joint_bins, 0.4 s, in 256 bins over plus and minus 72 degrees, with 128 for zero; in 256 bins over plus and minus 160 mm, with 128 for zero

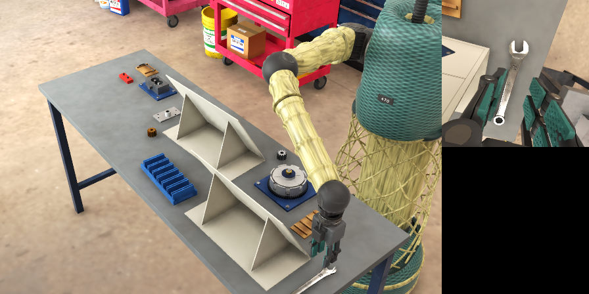R joints 103 4 64 67 -67 -73 71, 867 140 117, 0 1 -100, 25 97 1, 38. Torso joints 676. Camera 1828 531 1301, -61 -49 -62, -62 78 -1

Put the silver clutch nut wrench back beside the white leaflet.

129 128 128 129 129 127 129 86 128
